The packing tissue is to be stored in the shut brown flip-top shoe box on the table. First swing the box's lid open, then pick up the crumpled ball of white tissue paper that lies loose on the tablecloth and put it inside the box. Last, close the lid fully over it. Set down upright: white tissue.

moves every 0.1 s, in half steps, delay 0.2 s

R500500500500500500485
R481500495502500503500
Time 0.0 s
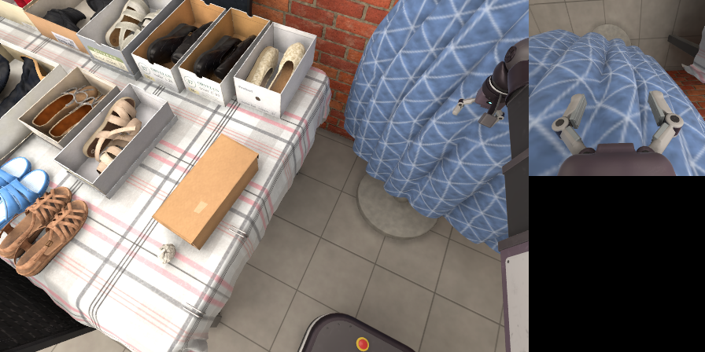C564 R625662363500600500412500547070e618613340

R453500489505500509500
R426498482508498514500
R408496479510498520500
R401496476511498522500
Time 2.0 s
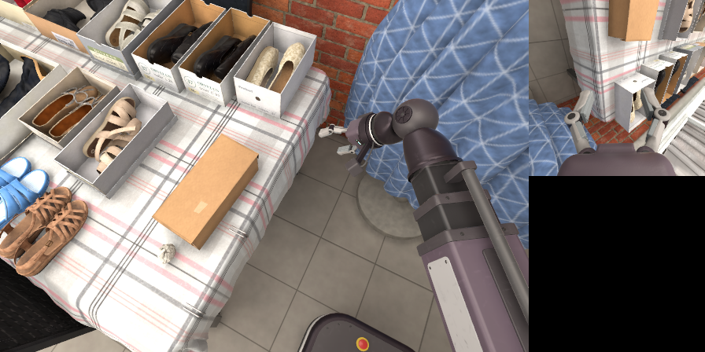C564 R528649339439574528432433529055e561613302

R403472475508498521500
R403470475508496521500
R405468474508496521500
R405468474508498521500
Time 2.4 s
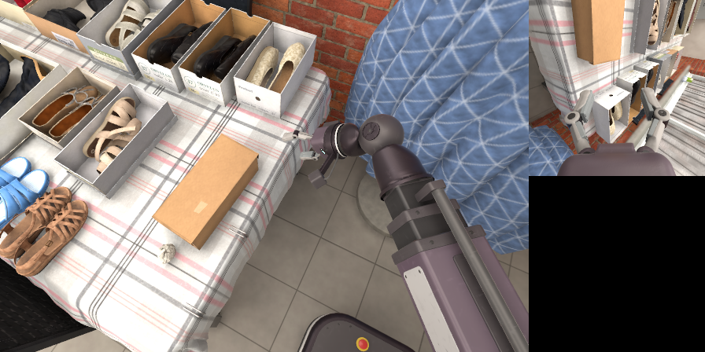C564 R507644333428562531443421523055e549614295

R403468475508498521500
R403468475508496521500
R405466474507496519500
R416470476506498517500
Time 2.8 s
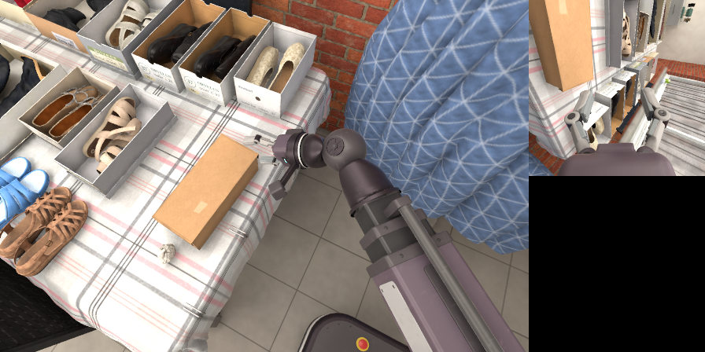C564 R486637327419548533455413517055e535614289

R433476482505498516500
R458484488
R484492496500500504500
hold
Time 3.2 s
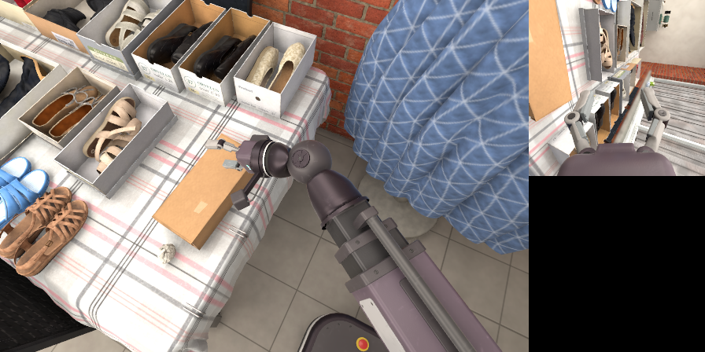C564 R471632323414539533464408514055e525613286

R501500502501500502500
hold
hold
R500502500
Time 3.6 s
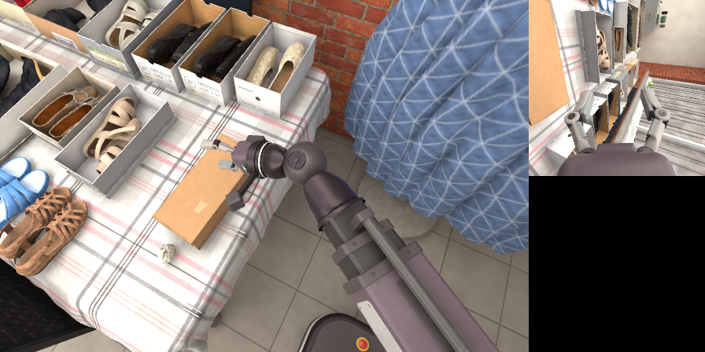C564 R471632323414538533464408514055e525613285

R500510500e500510500
R500520500e500520500
R501528502e500528500
R501538502e500536500
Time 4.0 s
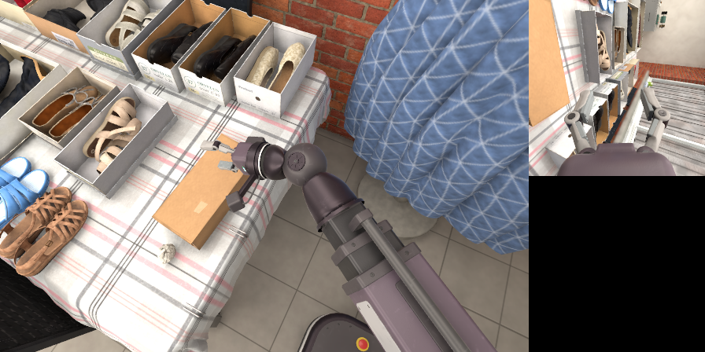C564 R471634323414538533464408514055e525616285

R500546500e500542500
R500554500e498544501
R500558500e498544501
R500552500e498544501
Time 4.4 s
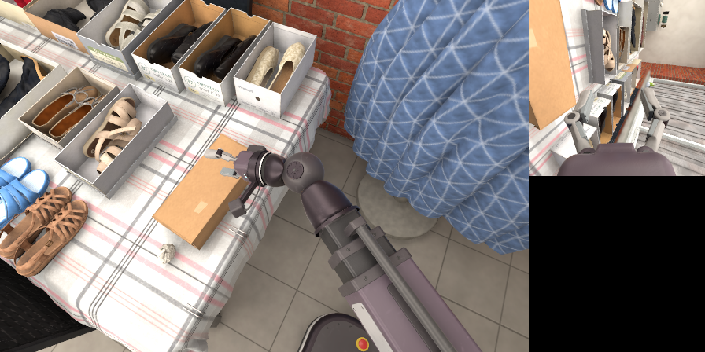C564 R471645323414539533463408514055e525625286

R500552500e500544500
R502550499e500544500
R500552500e500544500
R500552500e500544500
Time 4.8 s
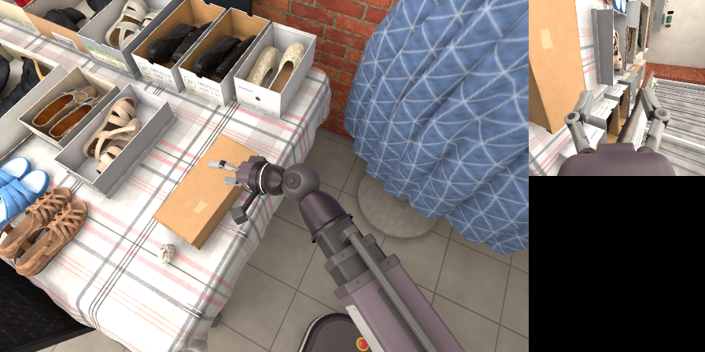C564 R471654323414540533463408514055e525635286

R500550500e500544500
R500550500e500544500
R501550502e500544500
R501550502e500544500
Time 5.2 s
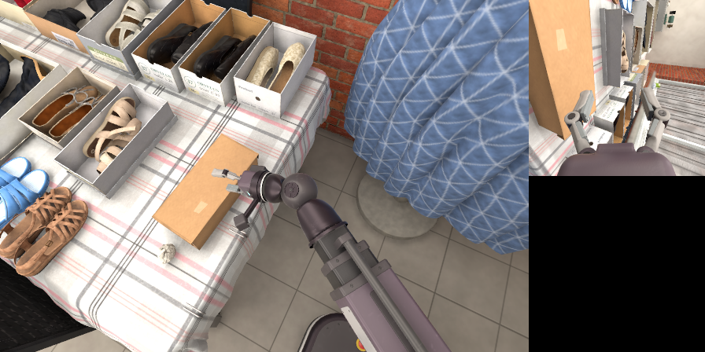C564 R471665323414540533463408514055e525645286

R500552500e500544500
R500550500e500544500
R500550500e500544500
R500550500e500544500
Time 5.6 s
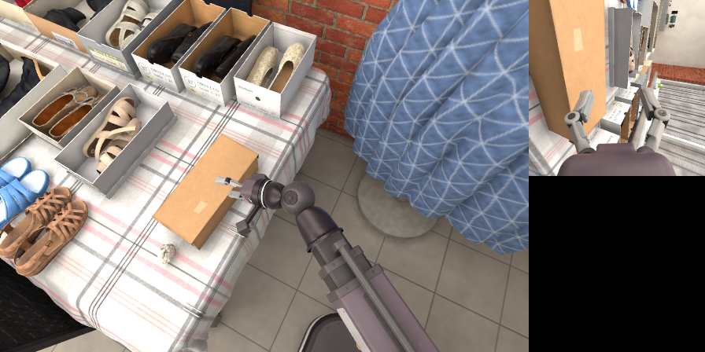C564 R471674323414540533463408514055e525655286

R500550500e500544500
R500550500e500544500
R500550500e500544500
R500548500e500544500
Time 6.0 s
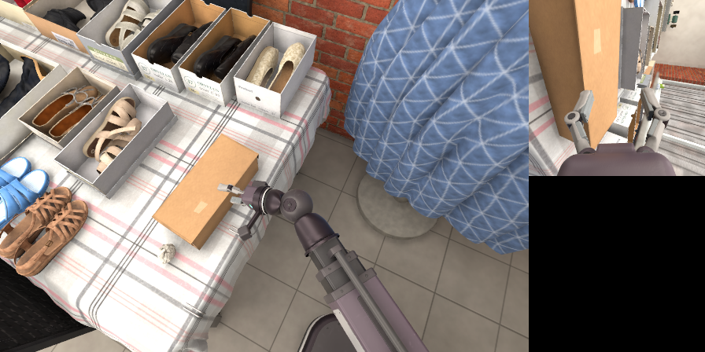C564 R471684323414540533463408514055e525665286

R500540500e502544499
R503530501e502536499
R503518501e502522499
R500506500
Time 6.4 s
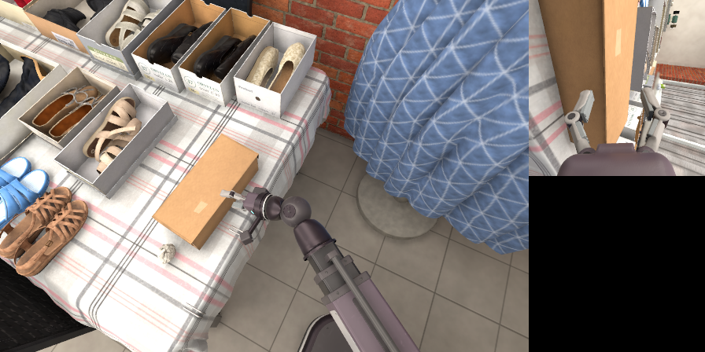C564 R471693323414538533464408514055e525674285

hold
R500500500
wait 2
R487502522
R477504540499500498500
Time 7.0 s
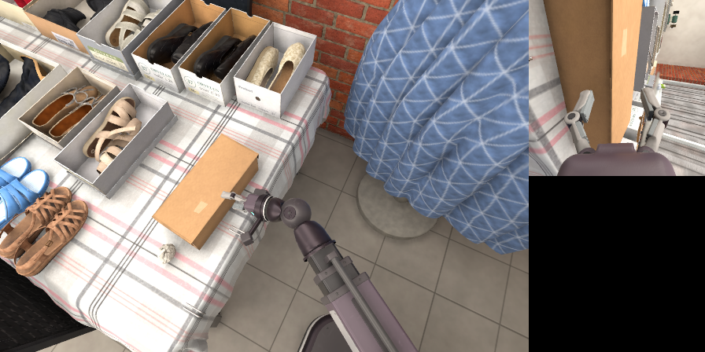C564 R471693323414538533464408514055e525675285

R474502534
R481494519501500502500
R492488507504500507500
R499484503505500511500
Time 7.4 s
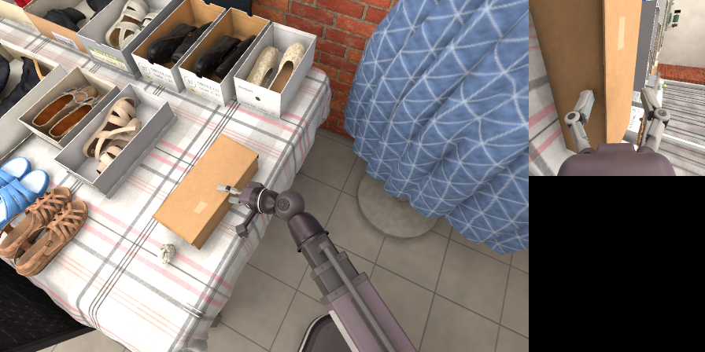C564 R467694329414539533464408514055e520675292

R502472499506500517500
R502460499509500523500
R501448502510500529500
R496438505514500534500
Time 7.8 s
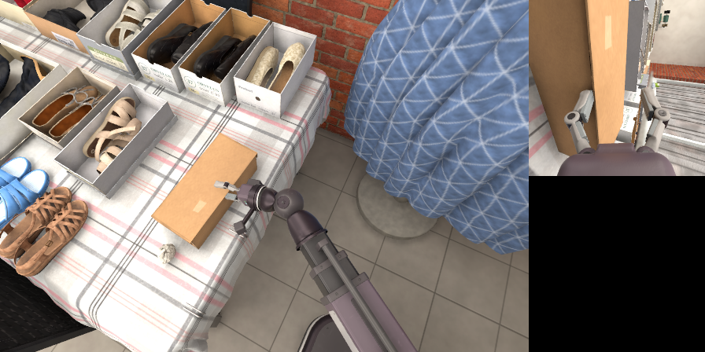C564 R467688330410526535476403509055e522675291

R491436508515500536500
R485434514515500536500
R476436519514500534500
R471438522512500532500
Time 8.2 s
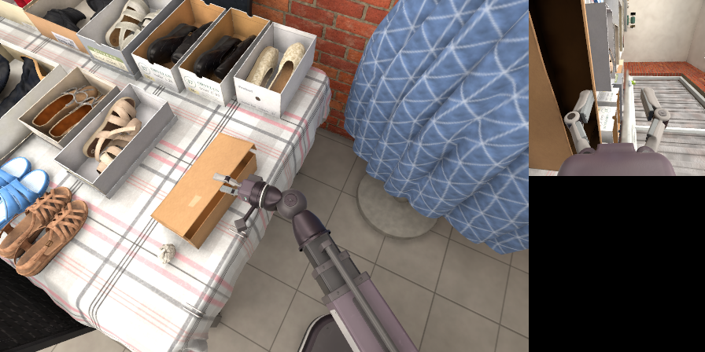C564 R465676331407503536497400501055e522675292

R477450516509500527500
R491466505507500519500
R511492487509502504500
R524514474510502489500
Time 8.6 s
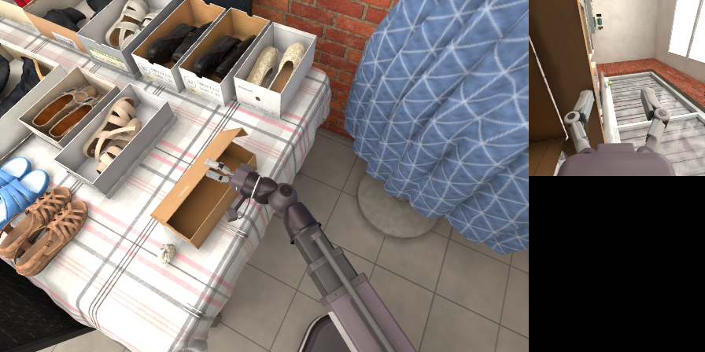C564 R461665335408481535518402493055e517675296

R520530471512504477500
R512536477516504469500
R505540481517504466500
R505542481516504465500
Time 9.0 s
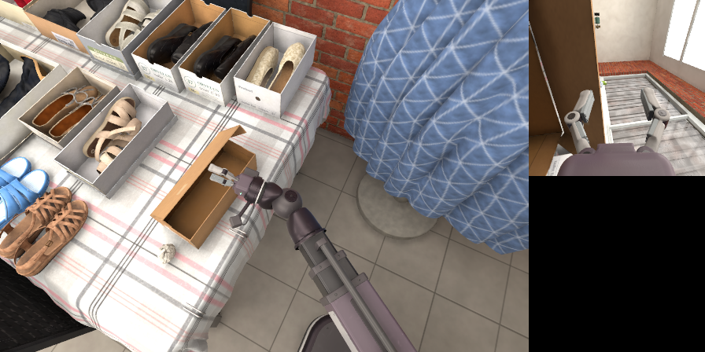C564 R464669330408487536507401484055e521675290

R505544481514504466500
R506544482515504467500
R506544487516504465500
R508542486514504466500
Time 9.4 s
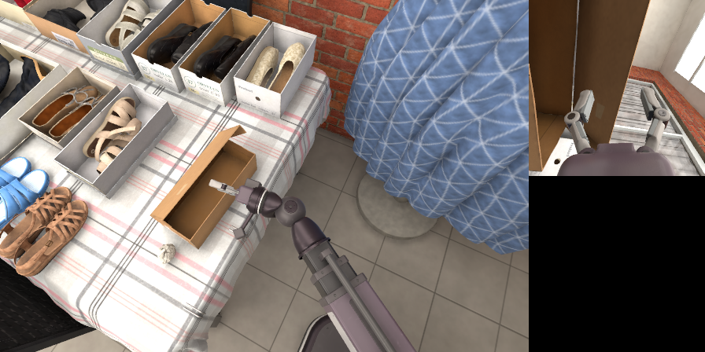C564 R465678325408506538482405473055e522675285

R509540488514504466500
R509538488516504465500
R510538489516504465500
R510536489515502467500
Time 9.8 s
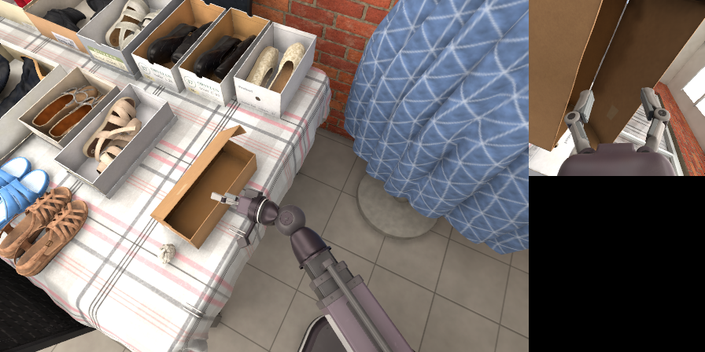C564 R467688322414526544456419461055e522675280

R511534491516502469500
R509532492517502466500
R508528490517502466500
R508526493517500466500
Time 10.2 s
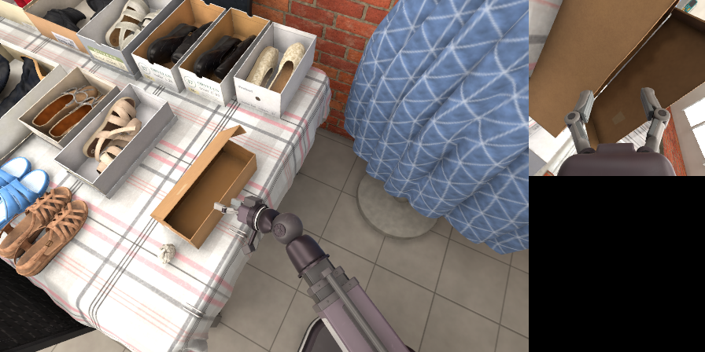C564 R469694320422539549439435454055e520675276

R508524493517500466500
R505522492517498466500
R505520492517498466500
R506518494517498466500
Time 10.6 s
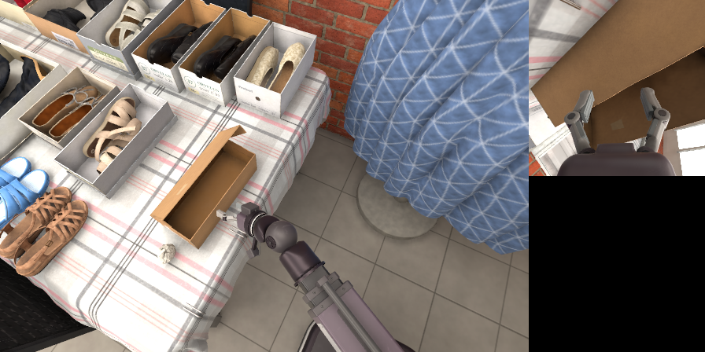C564 R471699319433550555426459447055e517675272

R504516495517498466500
R503516493517498466500
R501514495514498466500
R502512496514498466500
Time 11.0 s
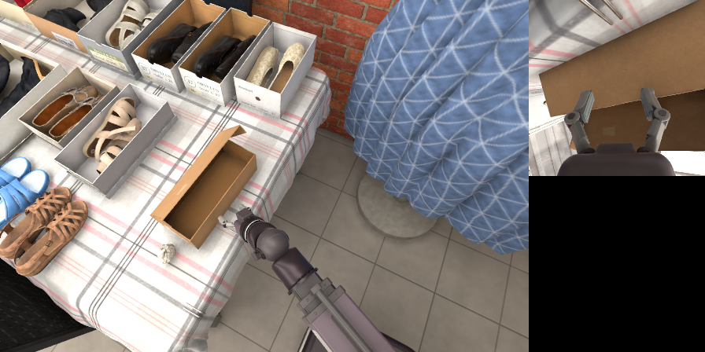C564 R472703317445558561420486442055e513675268

R501510497514498466500
R501508497514498466500
R501506497513498464500
R501504497512498465500
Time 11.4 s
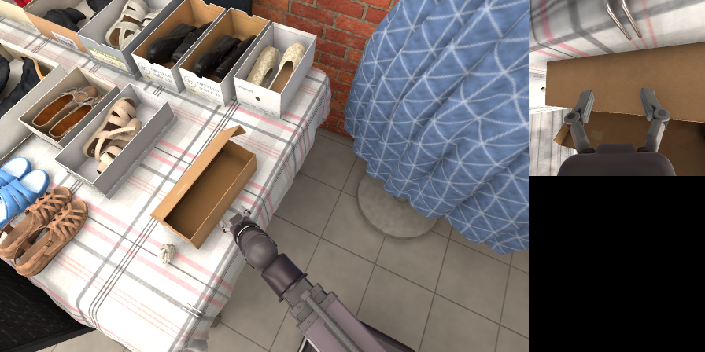C564 R472706316460563567421513440055e507675265

R501502497512500465500
R501500497512500465500
R499498498512500465500
R499496498512500465500
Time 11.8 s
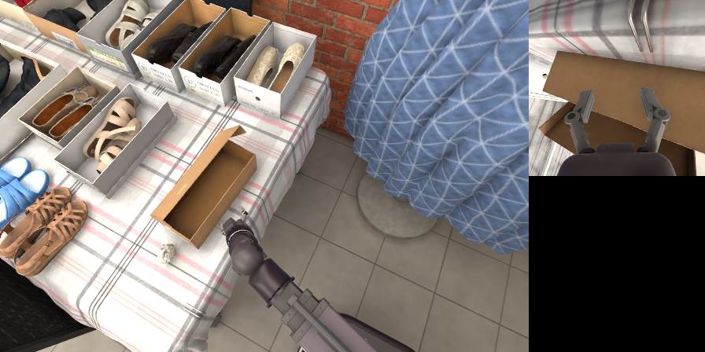C564 R472706316477565573428539442055e500675263

R498492497512500465500
R497490495512502465500
R495488496512502465500
R495486496512502465500
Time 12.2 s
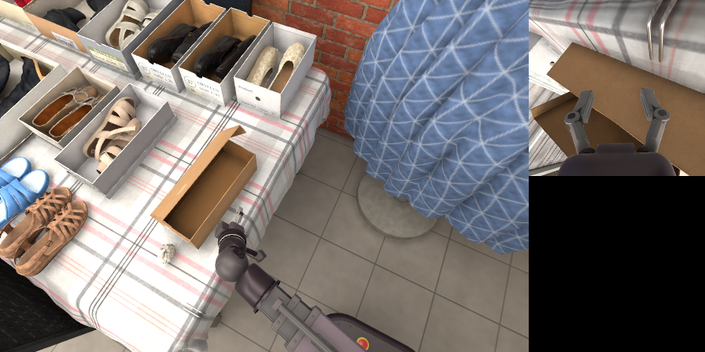C564 R472705315494562578442561447055e492675261

R493482492510504463500
R492480491509504464500
R489478490509504464500
R488478488509504464500
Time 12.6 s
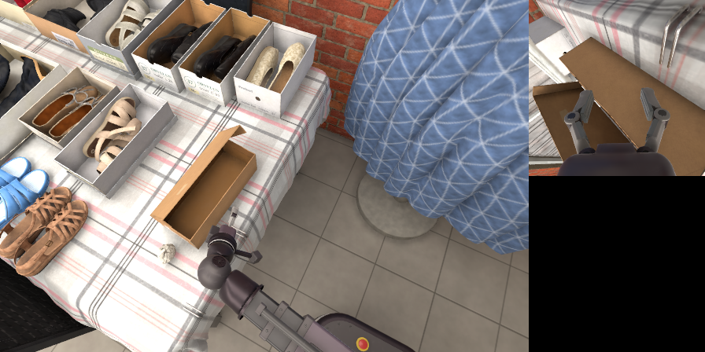C564 R470702313512555583460579453055e483675258

R486476485506504464500
R486474485506506464500
R485472486506506464500
R481472484506506464500
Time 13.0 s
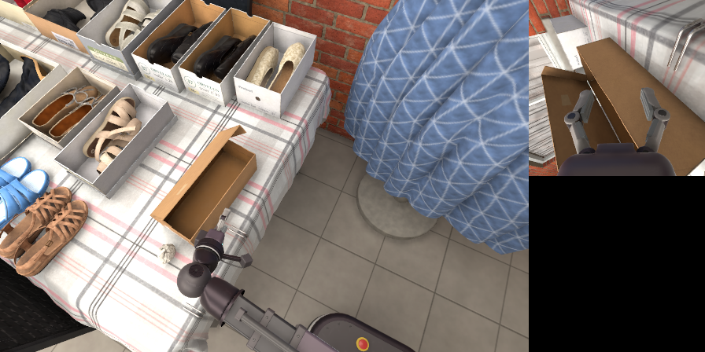C564 R468697311528545585482589459055e473675256

R480470482504506465500
R478468483504508465500
R478468483503508463500
R475466482502508464500
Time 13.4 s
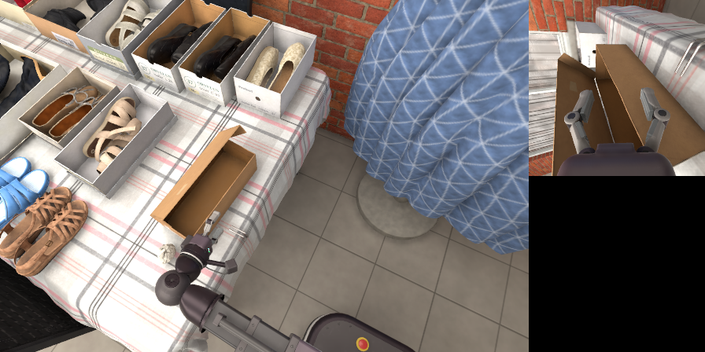C564 R464691307542532585505593463055e463675253

R471466483502508464500
R470466485502508464500
R468464486500508465500
R468462489499508463500
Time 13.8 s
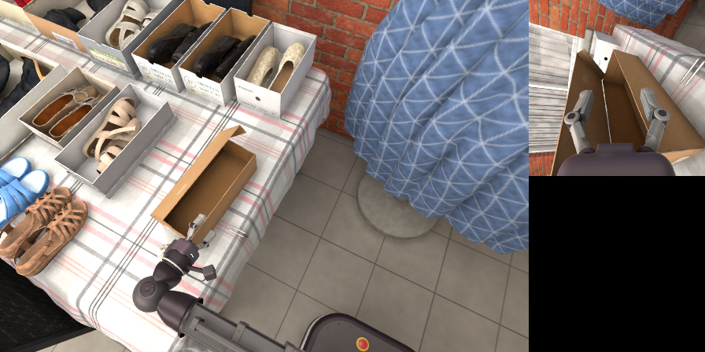C564 R458683303554517582528589463055e452675252

R464462491499508463500
R462462495502508464500
R460462499502508464500
R462462502500508465500
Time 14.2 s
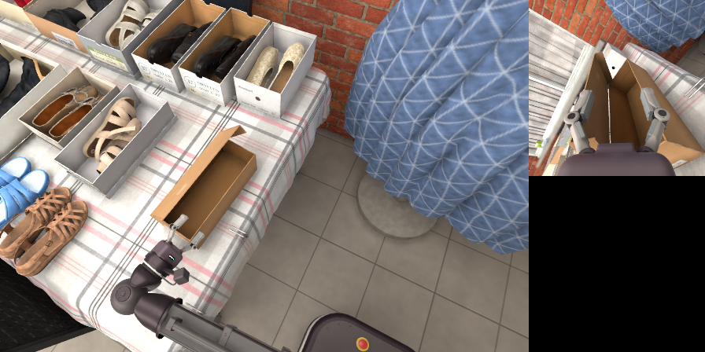C564 R450675301561502579549578460055e441675252

R467466504499506471500
R474474504500504477500
R486484504
hold
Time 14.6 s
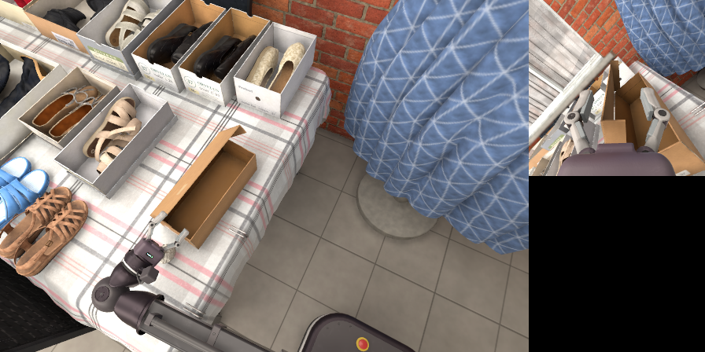C564 R442668301564487576564564457055e433675254

R501498502500500500500
hold
R500502500
R499510505498496504500
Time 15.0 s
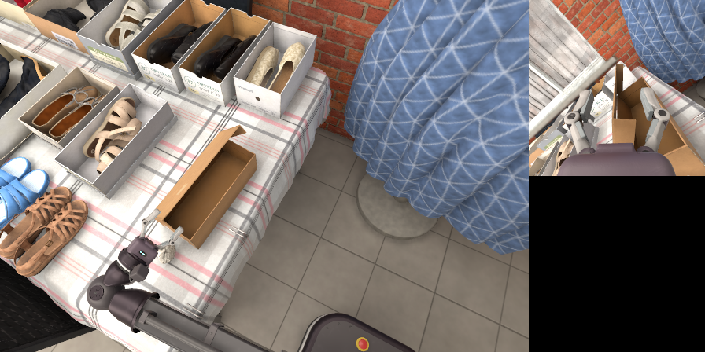C564 R441667301564484575566562457055e432675254

R497520511494490509500
R493528516489484513500
R489532516486482515500
R484536517484482517500
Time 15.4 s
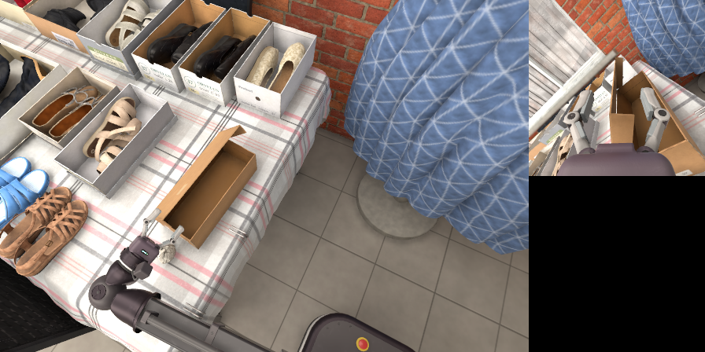C564 R440672304558493581565564459055e434675254

R481536514483482515500
R483528510487486513500
R485520507489490509500
R493512504493494504500
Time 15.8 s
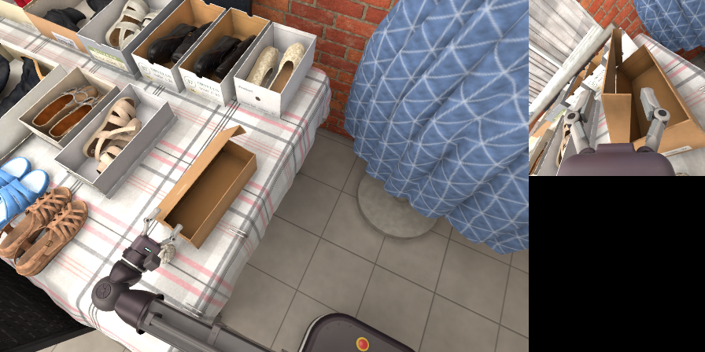C564 R437678306549506587563566460055e435675254

R498504501
hold
hold
R500500500500500500472
hold
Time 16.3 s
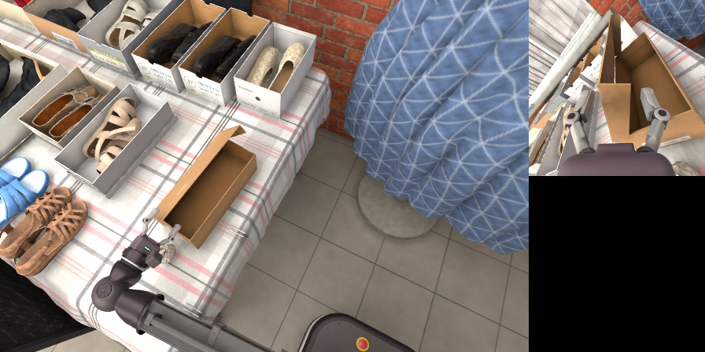C564 R436679307547509588563566459055e435675254

hold
hold
hold
R501500502500500500497
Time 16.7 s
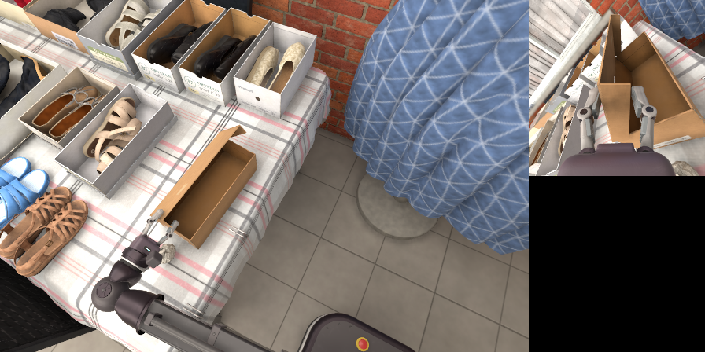C564 R436679307547509588563566459029e435675254

hold
hold
R498496501500502496500
R495488503501506486500
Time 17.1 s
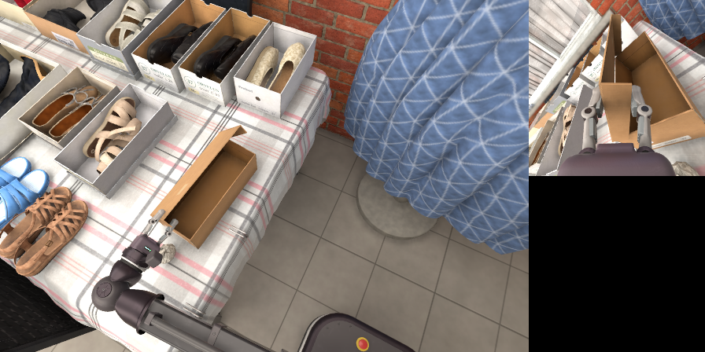C564 R436679307547509588563566459028e435675254

R491482508500510477500
R486476511499512471500
R484474512498510466500
R479472512497508464500
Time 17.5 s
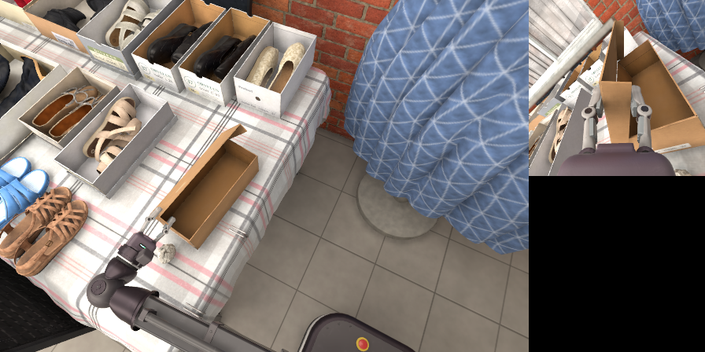C564 R434676308553502585570556455028e430675257

R478476513495506465500
R474480516491502466500
R475482517489500467500
R474484518489498467500
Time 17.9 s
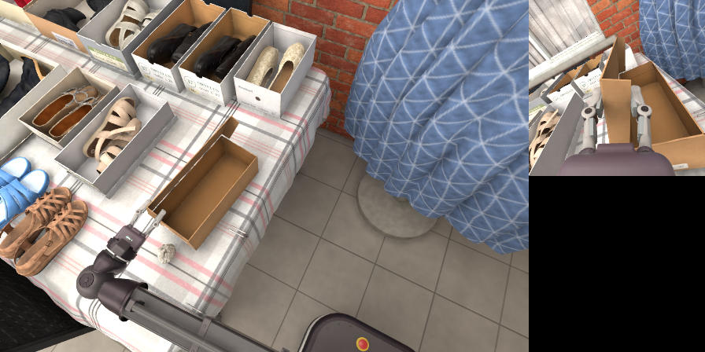C564 R428671312555491583581530449028e424675260

R472488519488496468500
R471490518488496468500
R471492518485496467500
R470494520485494467500
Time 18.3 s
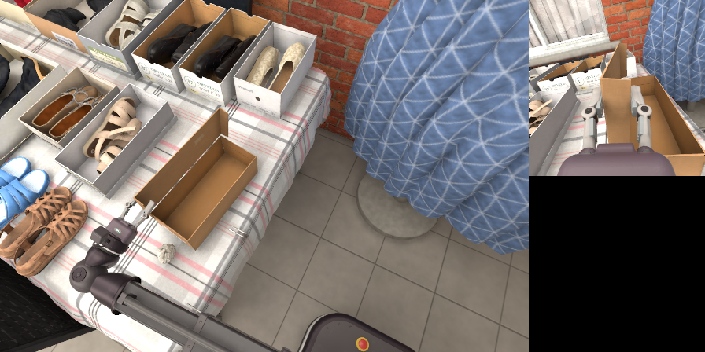C564 R422668316551486585586505449028e420675263

R470498520486494469500
R470500520484496470500
R470502520481496469500
R472504519480494470500
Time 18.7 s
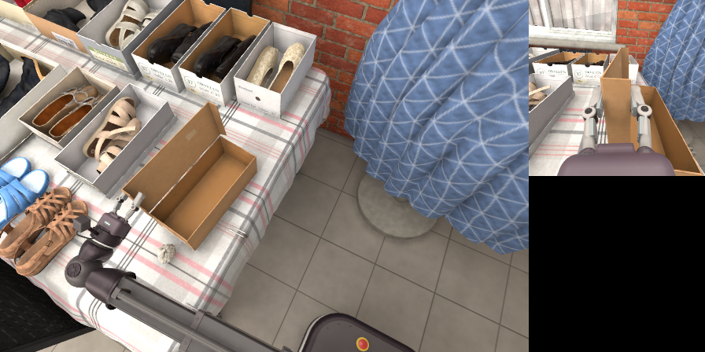C564 R416668319546485588586481452028e416675266

R471508518480494470500
R471512518481494472500
R472514519479496473500
R474516518478498471500
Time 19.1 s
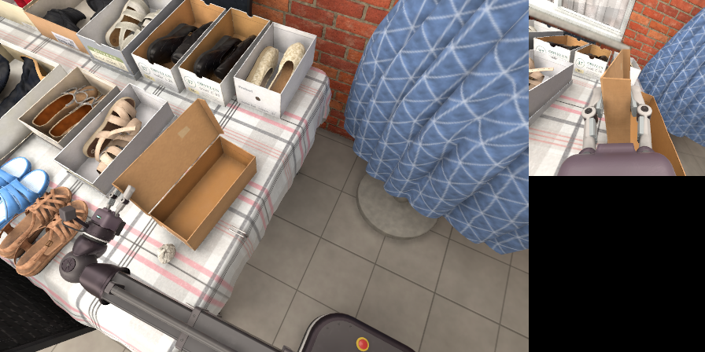C564 R409670324539490592579453461028e412675268

R475522517475500473500
R479524515474502476500
R481524514475504478500
R482526513475506478500
